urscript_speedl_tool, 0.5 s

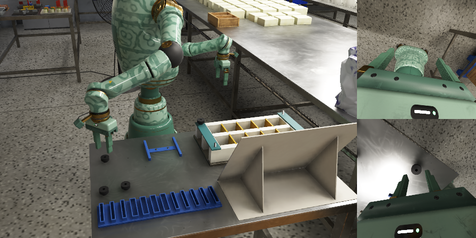R -270 683 1056, 1 100 0, -85 0 52, 44. L 245 708 1802, 0 100 0, 24 0 -97, 110. Base. Camera 1545, 0 47 88, 100 -1 0

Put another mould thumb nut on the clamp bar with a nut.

speedl(in_tool([0.001, 0.001, 0.025, 0.00, 0.00, 0.00]), a=5) # right
rq_move(154) # right
speedl(in_tool([0.000, 0.000, 0.000, 0.00, 0.00, 0.00]), a=5) # left
rq_move(0) # left
set_base([0.000, 0.000, 0.000])
